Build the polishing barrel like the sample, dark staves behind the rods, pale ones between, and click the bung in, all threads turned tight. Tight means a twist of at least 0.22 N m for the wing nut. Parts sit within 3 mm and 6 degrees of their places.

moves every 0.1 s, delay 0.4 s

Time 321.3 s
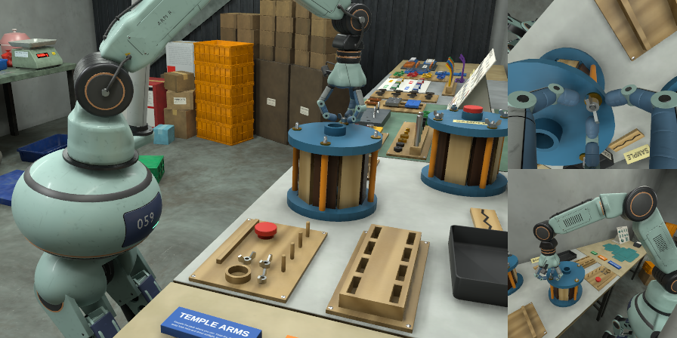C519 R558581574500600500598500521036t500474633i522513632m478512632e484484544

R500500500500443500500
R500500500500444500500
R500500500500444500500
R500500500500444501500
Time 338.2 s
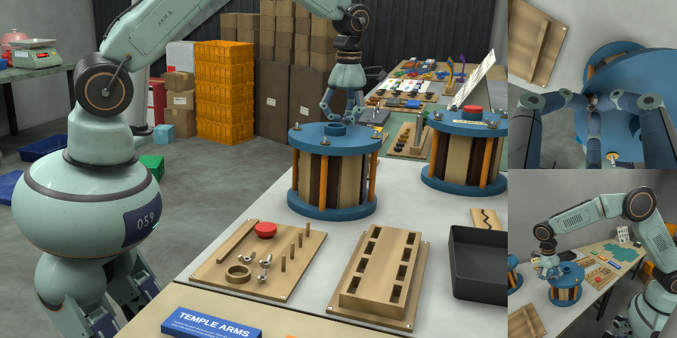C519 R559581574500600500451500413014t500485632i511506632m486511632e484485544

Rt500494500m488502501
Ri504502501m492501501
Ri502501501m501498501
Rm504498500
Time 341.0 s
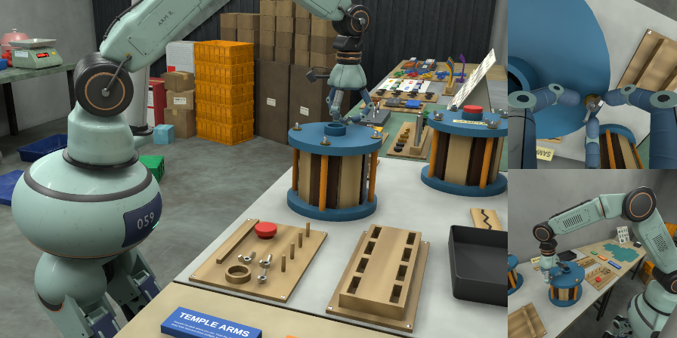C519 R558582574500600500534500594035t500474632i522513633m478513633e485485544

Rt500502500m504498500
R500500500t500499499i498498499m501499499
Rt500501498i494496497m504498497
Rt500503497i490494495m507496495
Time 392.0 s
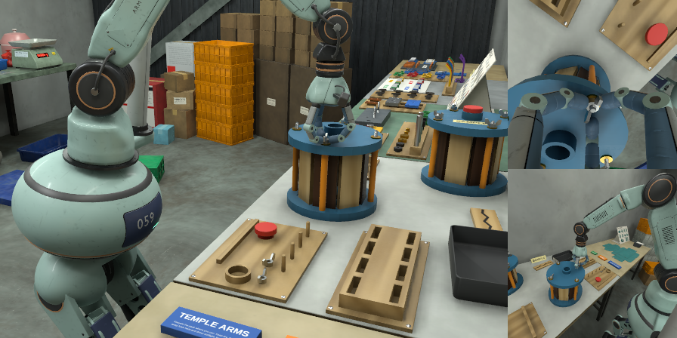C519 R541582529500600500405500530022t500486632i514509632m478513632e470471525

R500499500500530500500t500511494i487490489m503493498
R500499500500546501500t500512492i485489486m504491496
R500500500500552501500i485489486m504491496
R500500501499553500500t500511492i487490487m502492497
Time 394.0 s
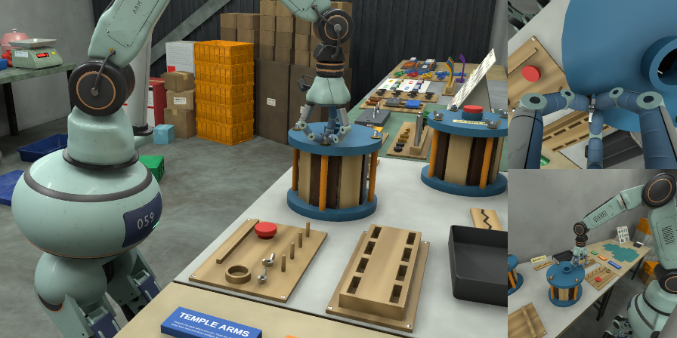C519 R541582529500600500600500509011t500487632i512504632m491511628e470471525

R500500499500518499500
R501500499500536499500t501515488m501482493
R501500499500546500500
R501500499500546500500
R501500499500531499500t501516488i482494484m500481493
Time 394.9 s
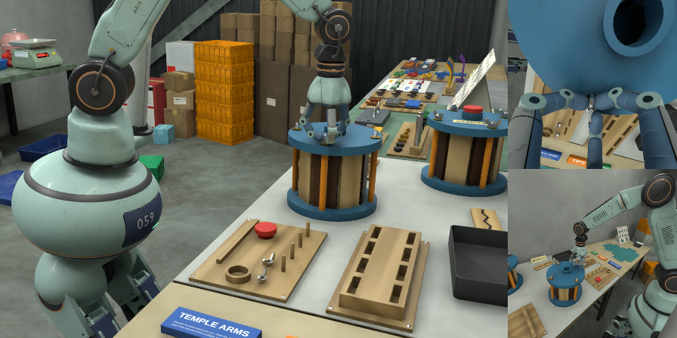C519 R542582529499600500585501447011t500486632i512503631m490510628e470471525

R500500498499523499500
R500500498499543499500
R500500498500536500500t501517487i483495486m499480493
R500500498500515500500
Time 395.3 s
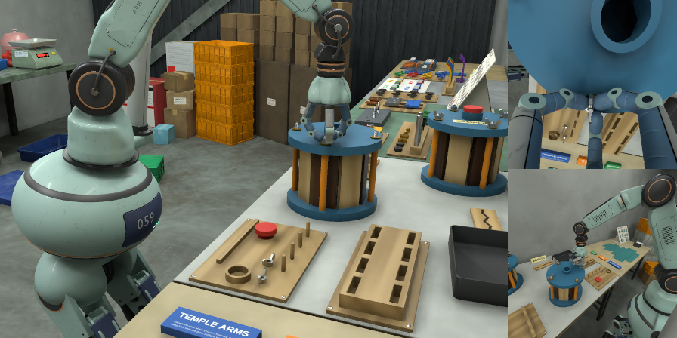C519 R542582529500600500582500442011t500486632i511503631m490511628e470471525

hold
R499500499499502499500
Rt501518486i485497487
hold
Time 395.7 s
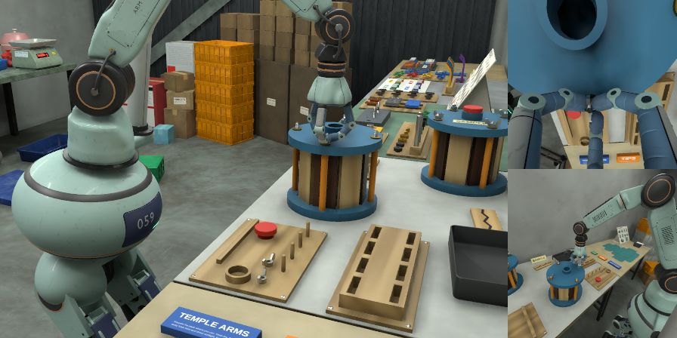C519 R542582529499600501552501414010t500485633i510502630m491511628e470471525

R498500498499503499500
R498500498499518499500
R499500497499533499500
R498500497499527499500t501518486i485497489
Rt501519485i484499489m496477493
R500500499499505500500t501519485
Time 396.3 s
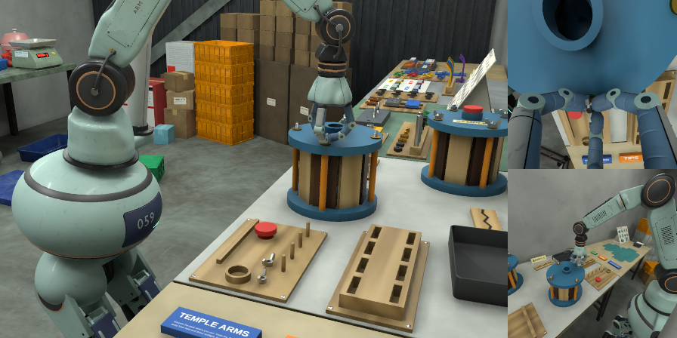C519 R542582529500600500548500412010t500485633i509502630m491512628e470471524

Rt501519485i482500488
Rt501519485
Rt501516488i486498490m497483494
Rt500506496i494500497m500495498
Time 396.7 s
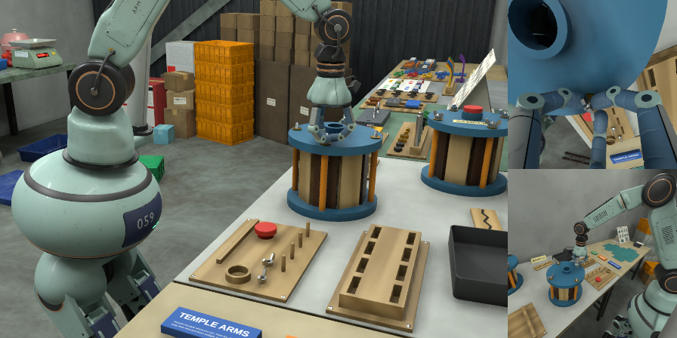C519 R542582529500600501523500403013t500484633i512501630m496514627e470471524

Rt500499500i501500500m499500500
Rt500497500i502502500m497501500
Rt500496500i504503501m494501501
Rt500491500i510509501m486505503
Rt500491500i508509502m481501505
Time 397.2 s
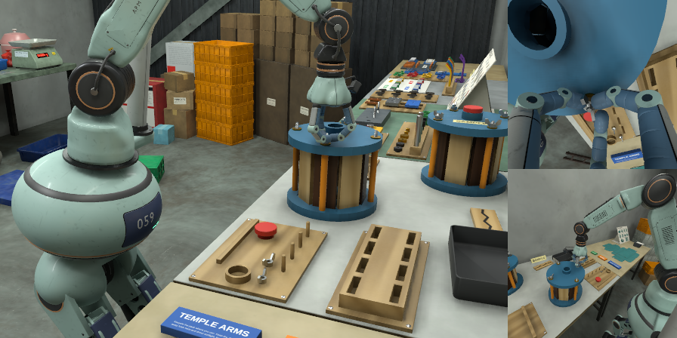C519 R542582529500600500521500402015t500483633i513500630m497516627e470471524

Rt500492500i506508502m481501505
Rt500498499m487496503
Rt500502499i501503501m498495501
Rt500503500
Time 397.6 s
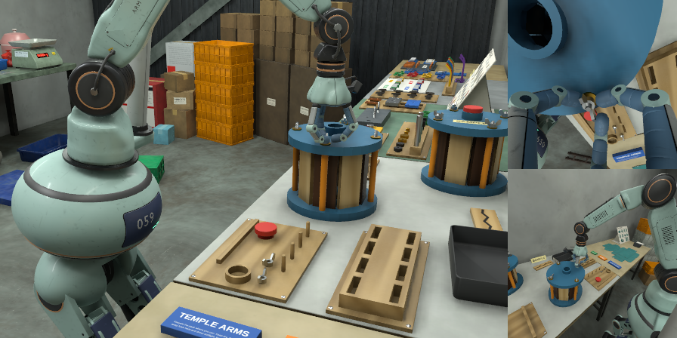C519 R542582528500600500519500402031t500474633i520508631m486519630e470471524

Rm504497500
Rt500501500
hold
hold
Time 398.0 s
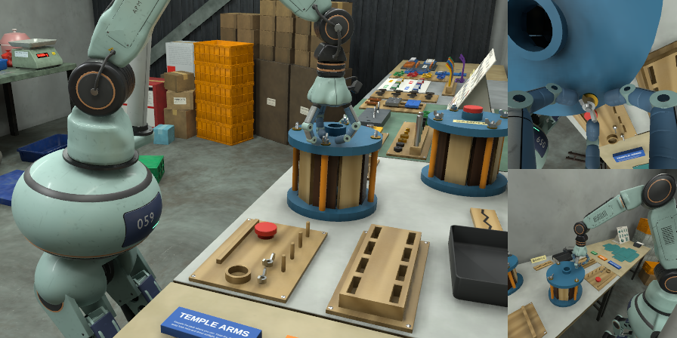C519 R542582528500600500519500402038t500473632i522512632m475515632e470471524

hold
R500493500
R499485499
R498474495500503500500
R496468490500508500500
R491476482500515500500t500503498i495497497m505497497
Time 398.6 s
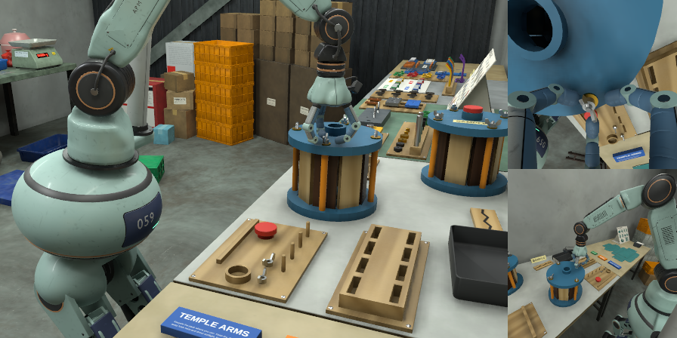C519 R542582528500600500519500402035t500474632i522513632m478513632e470471524

R487491474500522500500t500502500i498499500m501499500
R483508465500529500500t500505498i493496497m507496497
R479521457500535500500t500499501i501501501m499501501
R477527453499538500500t500499501i502501501m498501501
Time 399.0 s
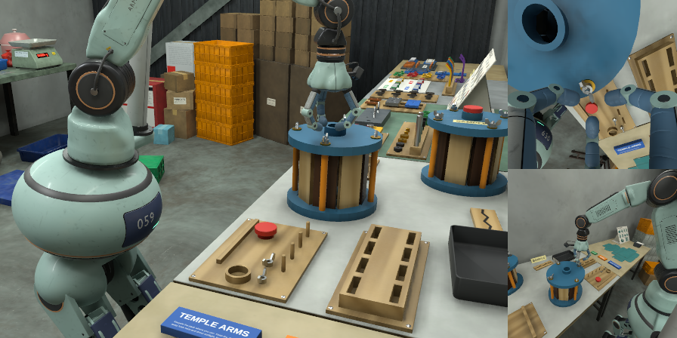C519 R541572526500600500514500401035t500474632i522513632m478513632e464468524

R477528451499540501500i503502502m497502502
R476529451499541501500
R476530451499541500500
R475530449499542500500
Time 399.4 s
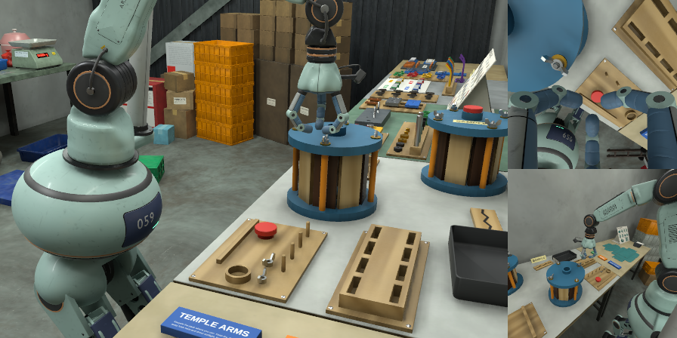C519 R534574512501600500473501404025t500478631i517510631m483510630e460466519

R476529450499541500500
R476530451499541500500
R477529452499540500500
R479526456499536500500
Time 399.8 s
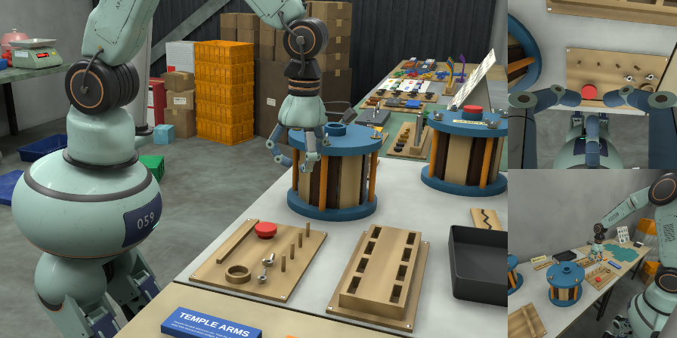C519 R522588488500600500417500444031t500476633i520512632m480512632e462469510

R481524461499532501500
R486525472499523501500
R492527482499515500500
R497524491499507500500
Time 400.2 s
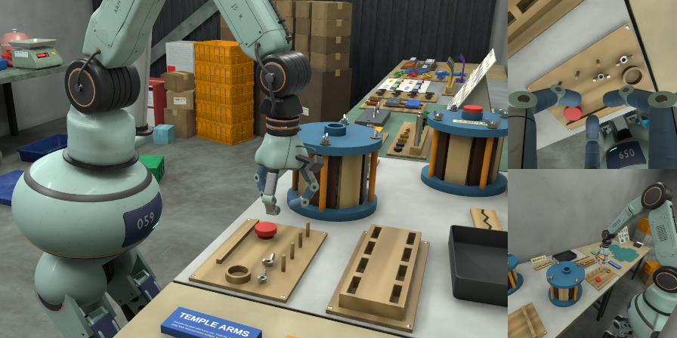C519 R512601466500600501400500501031t500476633i520512632m480512632e465474498

R499518497
R500509500
R500503501
hold
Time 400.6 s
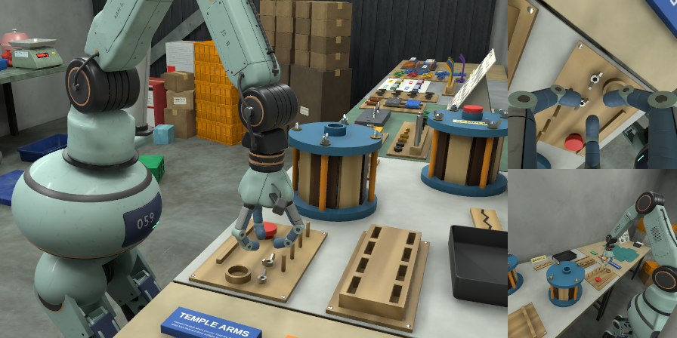C519 R507612455500600501405499532031t500476633i520512632m480512632e469480490

hold
R498505500500502500500t500502500
R497512499500503499500t500504499i497498499m503498499
R496520499500503499500t500501500i500499500m500499500
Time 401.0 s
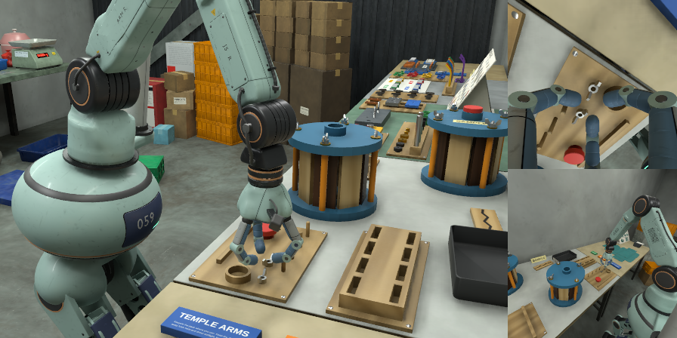C519 R506615455499600500405499532031t500476633i520512632m480512632e471482489

R497525499500503500500t500502499i497498498m503498498
R498521500t500503501i496498501m503498501
R500514500i496498501
R500507500t500504501i497498501m503498501
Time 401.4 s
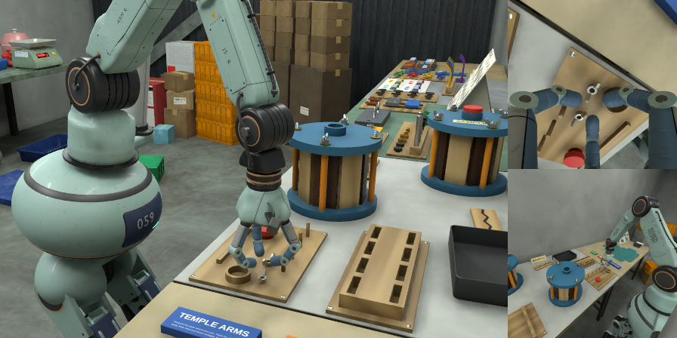C519 R506619455500600500406500534028t500479632i519511632m481511632e472484487

Rt500504500i496498500m504498500
Rt500504500i495498500m505498500
Rt500501500i495498500m504498500
Rt500498500i500500499m505497500
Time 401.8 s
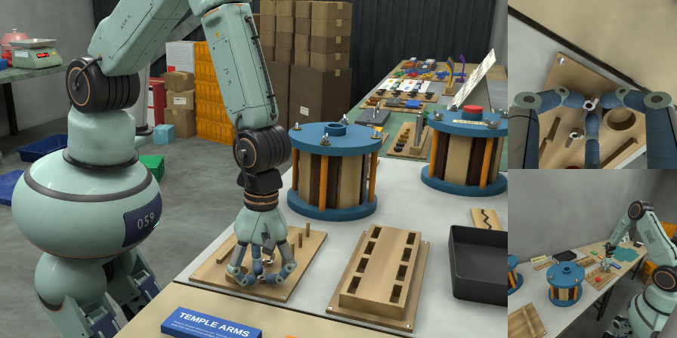C519 R505626455500600500407500537022t500481633i516509633m483509633e475488485

Ri501500500
R500500500t500503499i497498498m503498498
R500497500t500507497i492495496m504497496
R500491500t500509495i490494493m506496494
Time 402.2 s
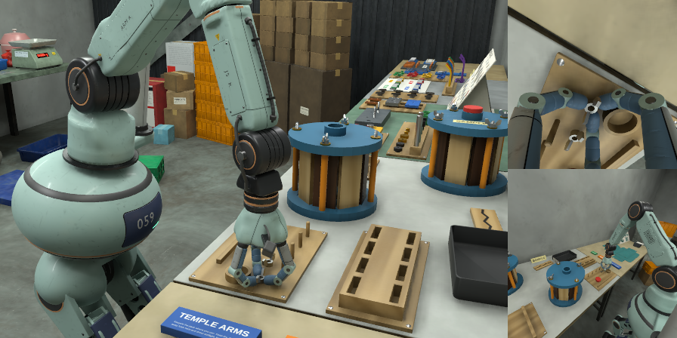C519 R505627455500600500407500536014t500484633i512507633m487508633e475488485

R500484500500499500500
R501478501500497500500i492493494
R504475506500490500500t500506496
R508474510500481500500
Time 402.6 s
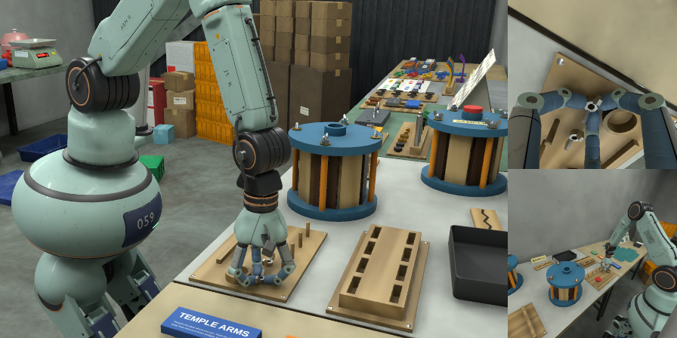C519 R505626455500600500407500536012t500484633i511507632m490506632e475488485

R513479516500470500500
R516484521501461500500
R518485524501455500500
R520484526501451500500
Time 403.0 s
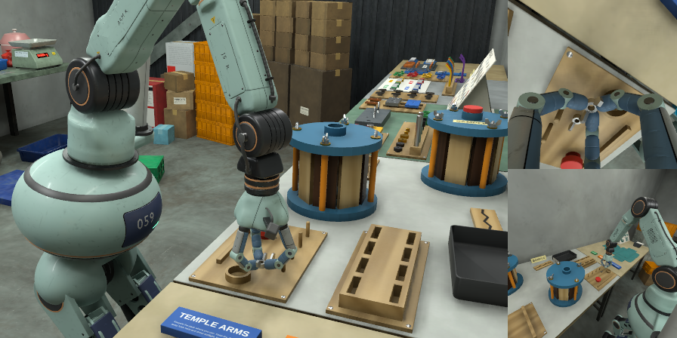C519 R506616456500600500403500526011t500485632i510507632m490506631e470481491

R521484527501450500500
R521484527501450500500
R521484527501449499500
R521484527501450499500i493492494m506498496
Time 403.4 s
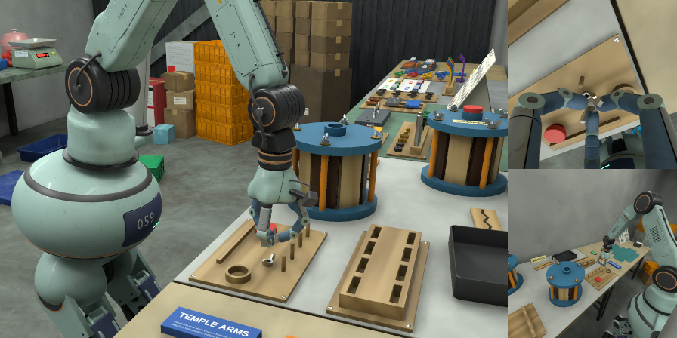C519 R513609466500600500406500467011t500485632i510507632m490506631e470477498

R521484527501449500500
R521484527500449500500
R521484527501449500500
R520484527501449500500
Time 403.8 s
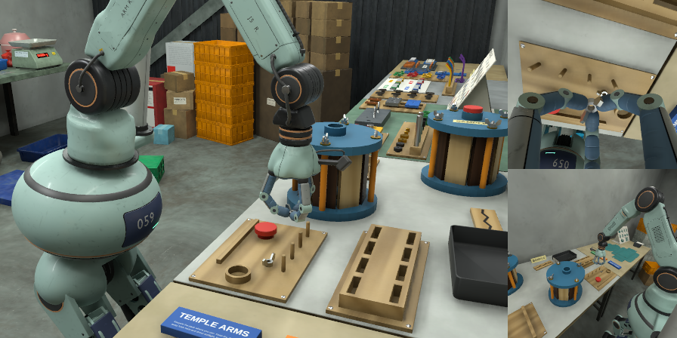C519 R521603476500600500446500416011t500485632i510507632m490506631e470475503

R520484527501449500500
R521484527501450500500
R521484527501450500500
R521484527501449500500
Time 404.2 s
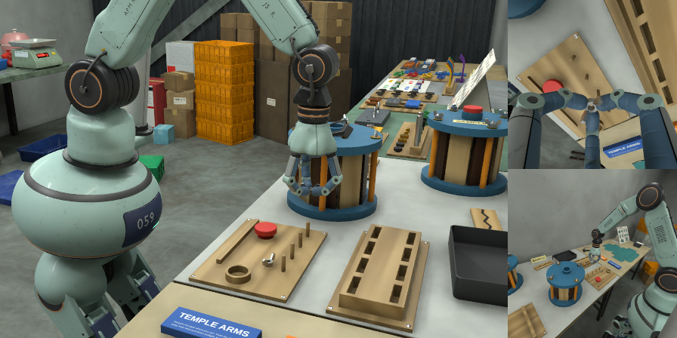C519 R530595488500600500520500402011t500485632i511507632m490506631e471474509

R521484527501449500500
R521484527501449500500
R520484527501449500500
R520484527501449500500
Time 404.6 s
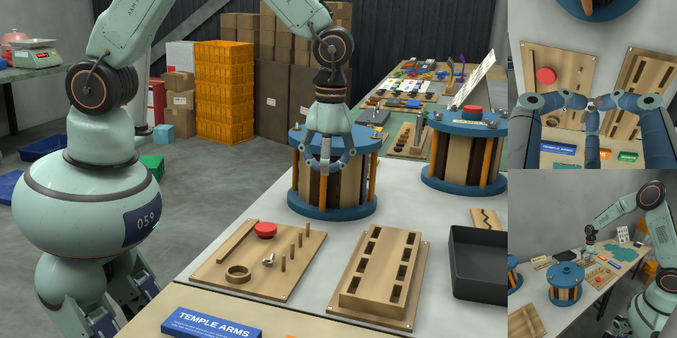C519 R539588500500600500582500443011t500485632i511507632m490506631e472474514

R521484527500450500500
R521484527500449500500
R521484528501449500500t500507495i493492494m505498497
R521485528501449500500
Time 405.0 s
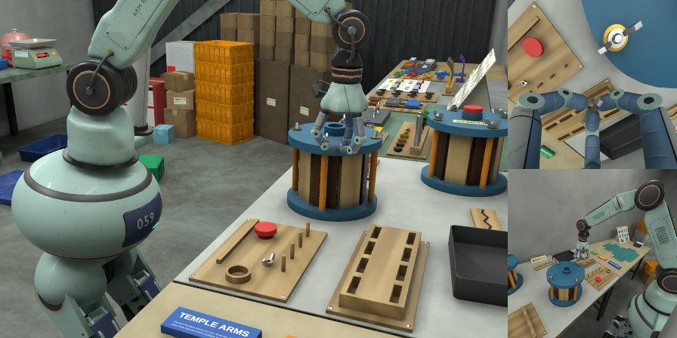C519 R548581512500600500599500516011t500485632i511507632m490506631e474475519

R521484527501449500500
R520484526501450500500
R520484526501451500500
R518487524500455500500
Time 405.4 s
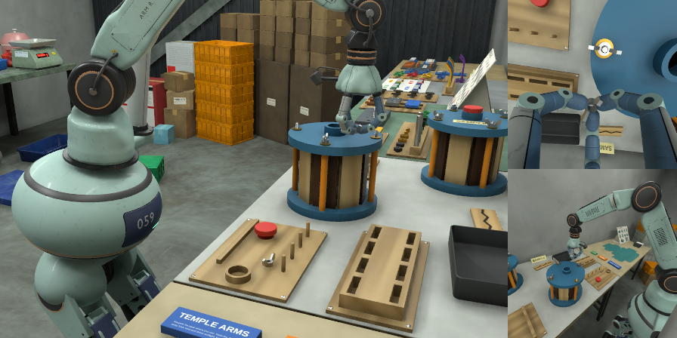C519 R557574524499600499561501579011t500485632i511507632m490506631e478477523

R515489520500462500500
R512493516501470500500
R508504510501480500500
R505515506500488499500t500507496i493491494m504498498
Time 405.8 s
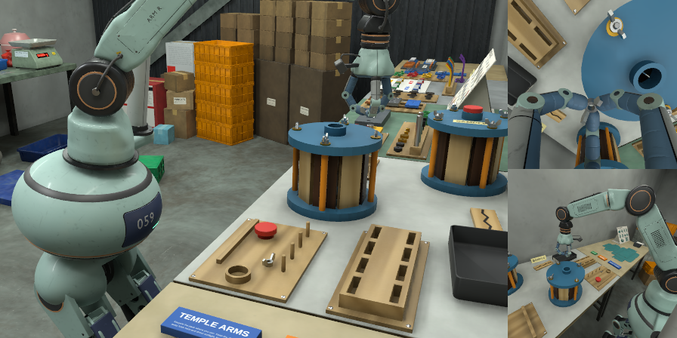C519 R566567535500600500491500600011t500485632i511507632m490506631e483481528

R502518503500495499500
R500515501
R500508500500500500500
hold
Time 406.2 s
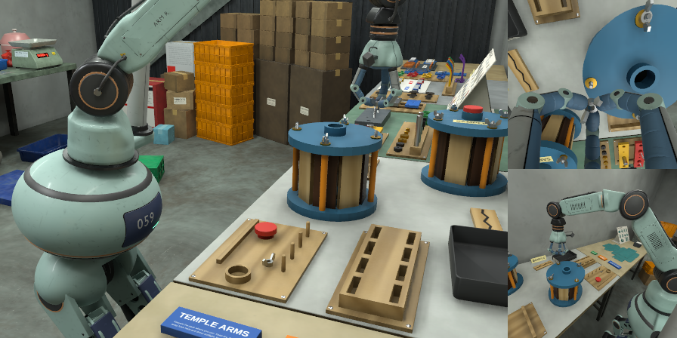C519 R572566543500600500446500584011t500485632i511507632m490506631e488486532

R500500500
hold
R500501500
R501507500
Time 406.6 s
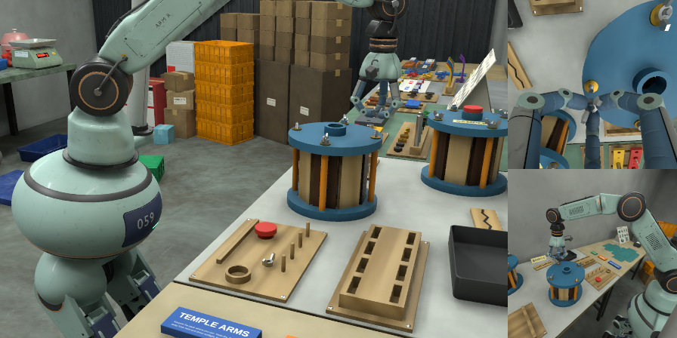C519 R572571543500600500443500582011t500485632i511506632m490506632e489487532

R501513501499500500500
R500516501
R499516501
R500513500
R500509500
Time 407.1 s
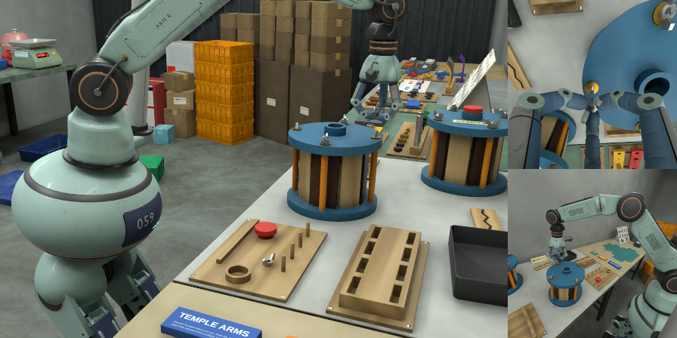C519 R572573543500600499444500583011t500485632i511506632m490506632e489487532

R500507500
R500506500
R500506500
R500505500m503498498
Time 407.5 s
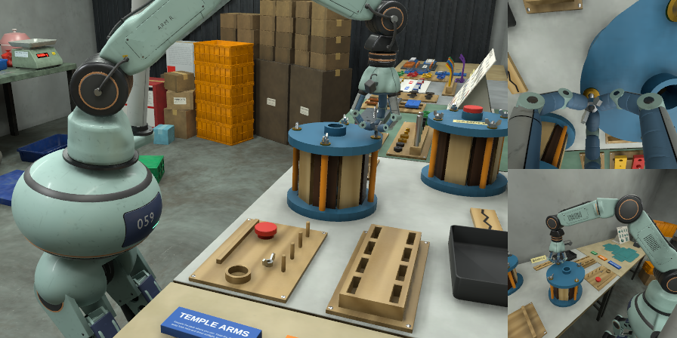C519 R572580544500600499444501583011t500485632i511506632m490506632e491489532

R500503500
hold
hold
R500502500500525500500t500509495i492491493m505497498
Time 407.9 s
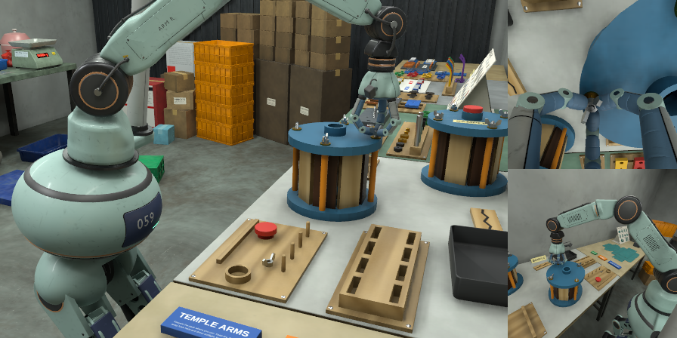C519 R572582544500600499444501583011t500485632i511506632m490506632e491490532

R501502500500550500500t500509494i491490492m505497497
R501502499499560500500i490491492
R502502499499560500500m504495497
R502502499500560500500
R502502498500561500500
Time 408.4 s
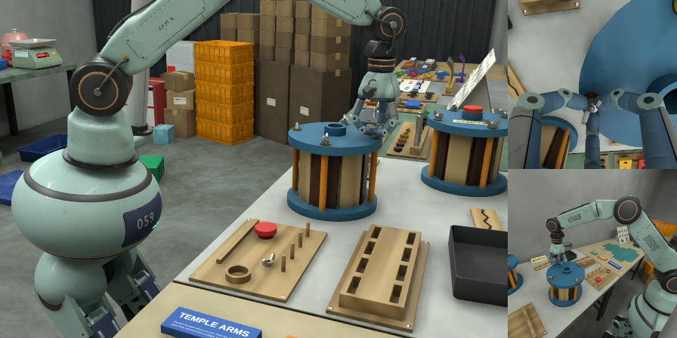C519 R572582544500600499455501589011t500485632i511506632m490507632e491490532

R501501498499562500500i489494493m503493497
R501501498499562500500
R500501497500560500500
R500501497500560500500
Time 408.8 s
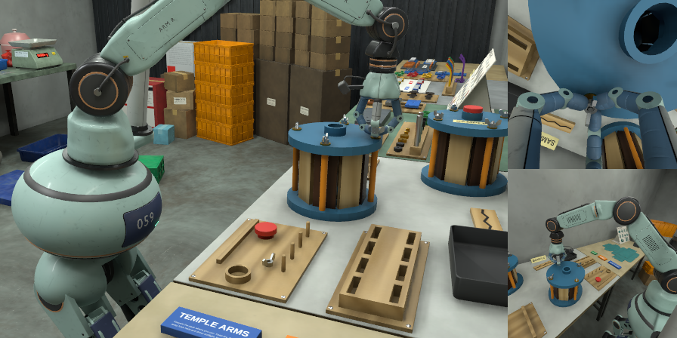C519 R572582543499600499550501587010t500485631i512503631m491508632e492491532

R499501497499561500500t501508495i490495493m503492497
R499501497499562500500
R498501497500562500500
R498501498500560499500
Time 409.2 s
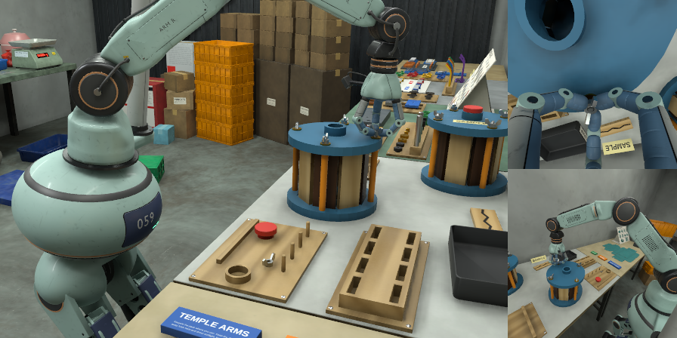C519 R573582543499600500597501526010t500485631i512504631m491508632e492491532

R497501498500561499500
R497501499500560500500
R497501499500561500500t501508495i489496493m503491496
R497501500500561500500
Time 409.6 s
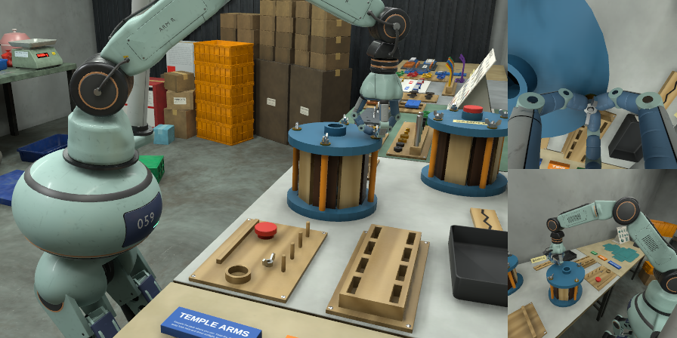C519 R573582543499600501580501440010t500485631i511504631m490508632e492491531

R497501501500560500500
R497501501499561500500t500506496i492496495m503495497
R498501502499561500500t500502499i497498498m501498499
R498501502500557500500t500499500i501500500m499501500
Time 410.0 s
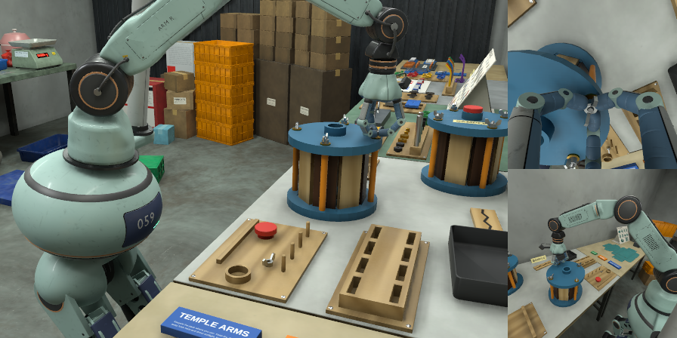C519 R572582542501600501492502400010t500485632i511505631m490507632e491489531

R499501502500536500500t500497500i503501500m497501500
Rt500495500i504503500m495502500
R500501501500503500500t500489500i511508500m487505501
Rt500492501i510507501m485505502
